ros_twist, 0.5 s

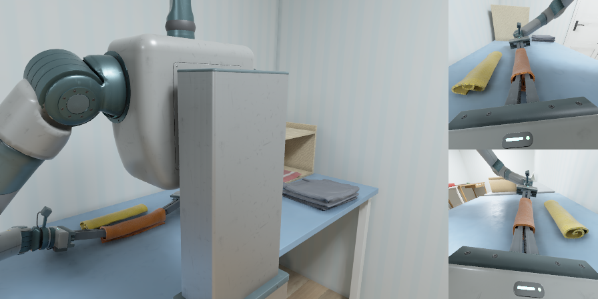R 491 -206 29, -6 97 -23, 98 1 -20, 5. L 492 17 33, -6 -97 -23, -98 1 19, 11. Base. Camera -522 437 563, 69 -69 -22, -71 -71 1

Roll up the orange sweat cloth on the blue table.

right_twist: {linear: {x: 0.000, y: 0.000, z: 0.000}, angular: {x: 0.00, y: 0.00, z: 0.00}}
right_gripper: {position: 0.004}
left_twist: {linear: {x: 0.000, y: 0.001, z: 0.000}, angular: {x: 0.00, y: 0.00, z: 0.00}}
left_gripper: {position: 0.005}
cmd_vel: {linear: {x: 0.000, y: 0.000}, angular: {z: 0.000}}
